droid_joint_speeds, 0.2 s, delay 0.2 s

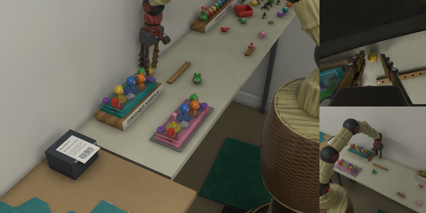R joints 22 39 19 79 4 36 3, 696 -231 48, 11 -3 -99, -46 -89 -2, 44. Torso joints 214. Base. Camera 247 1080 931, 23 -75 -62, -96 -28 -2

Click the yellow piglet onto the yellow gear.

[0.00, 0.01, 0.00, -0.01, 0.00, 0.00, -0.01, 0.67, 0.000, 0.000, 0.000, 0.00]
